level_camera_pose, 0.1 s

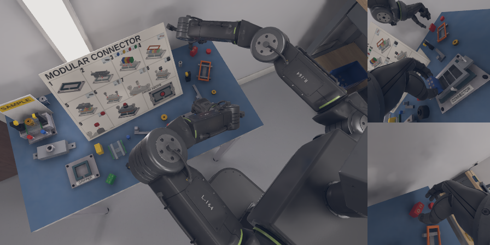R 81 796 660, 0 100 0, 59 1 81, 41, tips 13 12 104, 20 66 105, 5 66 105, -8 34 56, -18 33 51. L 94 789 329, -18 98 -8, 42 0 -91, 29, tips 13 -18 104, 20 -59 106, 6 -60 105, -9 -36 47, -18 -35 43. Base. Camera 1711, 4 94 35, 100 -4 0
R520699415500600500559501581041t500500500i500500500m500500500r500500500l500500500 L524697332482598492542500409029t500500500i500500500m500500500r500500500l500500500 B500500500

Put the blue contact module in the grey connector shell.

Rr500501500 L523697332482598492543500410014t501484496i500508498m499507498
